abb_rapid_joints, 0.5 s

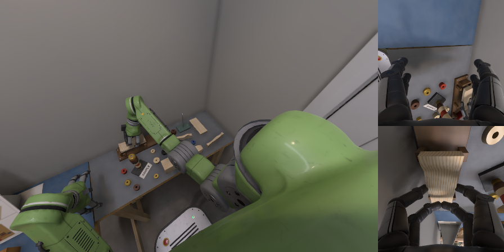R joints -10 14 54 45 158 126 -24, 600 -6 73, 9 40 -91, -100 8 -6, 50, tips 18 -32 147, 18 34 147, -18 7 140, -18 -7 140. L joints 3 -21 35 125 124 143 -64, 446 217 95, 49 2 -87, 87 -9 48, 126, tips 18 74 147, 18 -74 147, -18 -74 147, -18 74 147. Torso joints 672. Base. Camera 95 -45 674, 52 -38 -77, -59 -81 0
T_ROB_R: MoveAbsJ [-10.4,13.7,53.6,44.8,158.1,126.4,-23.9], vmax, fine, tool0;
T_ROB_R: g_MoveTo 49.8;
T_ROB_R: Set_thumb [18.4,-31.7,146.8];
T_ROB_R: Set_index [18.4,34.1,146.9];
T_ROB_R: Set_middle [-18.4,6.8,139.9];
T_ROB_R: Set_ring [-18.4,-6.8,139.9];
T_ROB_L: MoveAbsJ [3.1,-20.7,34.9,125.5,123.8,143.1,-63.9], vmax, fine, tool0;
T_ROB_L: g_MoveTo 126.1;
T_ROB_L: Set_thumb [18.4,74.0,146.6];
T_ROB_L: Set_index [18.4,-74.1,146.5];
T_ROB_L: Set_middle [-18.4,-74.1,146.5];
T_ROB_L: Set_ring [-18.4,74.1,146.5];
Set_torso [671.7];
Set_base [0.0,0.0,0.0];

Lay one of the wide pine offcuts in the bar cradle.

T_ROB_R: MoveAbsJ [-10.4,13.2,52.3,45.3,159.2,124.4,-23.1], vmax, fine, tool0;
T_ROB_R: g_MoveTo 35.7;
T_ROB_R: Set_thumb [18.4,-16.4,143.0];
T_ROB_R: Set_index [18.4,9.4,140.2];
T_ROB_R: Set_middle [-18.4,11.3,141.4];
T_ROB_R: Set_ring [-18.4,-11.3,141.4];
